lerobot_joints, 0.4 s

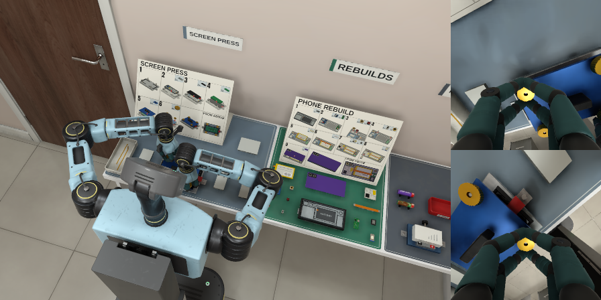R joints 71 16 -81 113 -106 100 48, 339 17 52, 0 0 -100, -70 -71 0, 0, tips 19 -4 129, 19 3 129, -19 4 130, -19 -3 130. L joints 83 43 -88 109 -96 89 -47, 441 137 52, 0 0 -100, -38 -92 0, 0, tips 19 1 129, 19 -6 131, -19 -4 131, -19 6 130. Torso joints 673. Base. Camera -315 -275 1399, 53 12 -84, 27 -96 3
{"right_j1.pos": 71.2, "right_j2.pos": 16.3, "right_j3.pos": -81.2, "right_j4.pos": 112.8, "right_j5.pos": -105.7, "right_j6.pos": 99.7, "right_j7.pos": 48.3, "right_grip.pos": 0, "right_thumb_x.pos": 19.3, "right_thumb_y.pos": -3.8, "right_thumb_z.pos": 129.2, "right_index_x.pos": 18.6, "right_index_y.pos": 3.3, "right_index_z.pos": 129.0, "right_middle_x.pos": -18.6, "right_middle_y.pos": 4.3, "right_middle_z.pos": 130.2, "right_ring_x.pos": -18.6, "right_ring_y.pos": -2.8, "right_ring_z.pos": 129.8, "left_j1.pos": 82.6, "left_j2.pos": 42.9, "left_j3.pos": -88.2, "left_j4.pos": 108.9, "left_j5.pos": -96.4, "left_j6.pos": 88.7, "left_j7.pos": -46.6, "left_grip.pos": 0, "left_thumb_x.pos": 19.0, "left_thumb_y.pos": 0.7, "left_thumb_z.pos": 129.4, "left_index_x.pos": 18.6, "left_index_y.pos": -6.2, "left_index_z.pos": 130.8, "left_middle_x.pos": -18.6, "left_middle_y.pos": -4.5, "left_middle_z.pos": 130.5, "left_ring_x.pos": -18.6, "left_ring_y.pos": 6.4, "left_ring_z.pos": 130.3, "t1.pos": 673.5, "forward.pos": 0.0, "left.pos": 0.0, "turn_left.pos": 0.0}

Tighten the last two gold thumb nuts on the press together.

{"right_j1.pos": 70.4, "right_j2.pos": 16.0, "right_j3.pos": -80.4, "right_j4.pos": 112.8, "right_j5.pos": -106.3, "right_j6.pos": 100.7, "right_j7.pos": 107.8, "right_grip.pos": 0, "right_thumb_x.pos": 18.8, "right_thumb_y.pos": 4.5, "right_thumb_z.pos": 125.0, "right_index_x.pos": 18.6, "right_index_y.pos": -11.2, "right_index_z.pos": 121.1, "right_middle_x.pos": -18.6, "right_middle_y.pos": -13.4, "right_middle_z.pos": 120.3, "right_ring_x.pos": -18.6, "right_ring_y.pos": 13.4, "right_ring_z.pos": 120.5, "left_j1.pos": 84.9, "left_j2.pos": 42.8, "left_j3.pos": -90.7, "left_j4.pos": 108.8, "left_j5.pos": -95.1, "left_j6.pos": 87.2, "left_j7.pos": -106.0, "left_grip.pos": 0, "left_thumb_x.pos": 18.2, "left_thumb_y.pos": -7.8, "left_thumb_z.pos": 124.6, "left_index_x.pos": 18.6, "left_index_y.pos": 11.4, "left_index_z.pos": 121.1, "left_middle_x.pos": -18.6, "left_middle_y.pos": 12.9, "left_middle_z.pos": 120.6, "left_ring_x.pos": -18.6, "left_ring_y.pos": -10.8, "left_ring_z.pos": 121.0, "t1.pos": 673.2, "forward.pos": 0.0, "left.pos": 0.0, "turn_left.pos": 0.0}
